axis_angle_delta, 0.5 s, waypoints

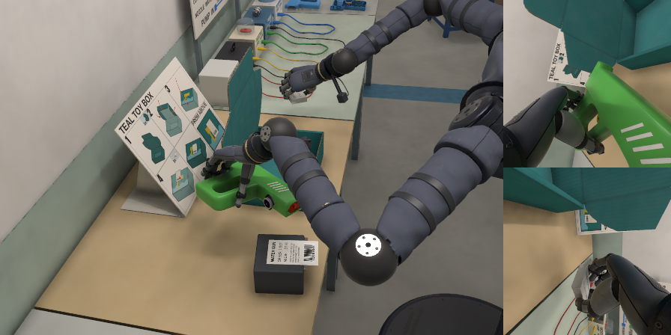R 679 -240 112, 46 -48 -74, 75 66 4, 44, tips 15 18 124, 21 78 125, 4 75 125, -12 70 122, -28 73 109. L 565 357 197, 25 35 -90, -87 49 -5, 85, tips 15 3 125, 21 -100 126, 4 -93 126, -13 -94 122, -28 -93 108. Base. Camera 0 1152 966, 43 -68 -59, -87 -49 -6

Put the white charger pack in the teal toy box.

right position: -1.9 -1.8 2.0; rotation: 0.00 0.00 -1.00 20.7; gripper: 2.9; thumb: 0.1 1.0 -0.2; index: -0.1 -0.8 -0.1; middle: 0.0 -0.3 -0.1; ring: 0.0 0.0 0.0; little: 0.0 0.1 0.0
left position: -3.5 -9.9 2.5; rotation: -0.02 0.02 -1.00 20.5; gripper: 7.0; thumb: -0.3 -2.8 0.2; index: -0.1 1.7 0.2; middle: 0.0 1.5 -0.2; ring: 0.0 0.5 0.0; little: 0.0 0.0 0.0
base: 0.0 0.0 0.0
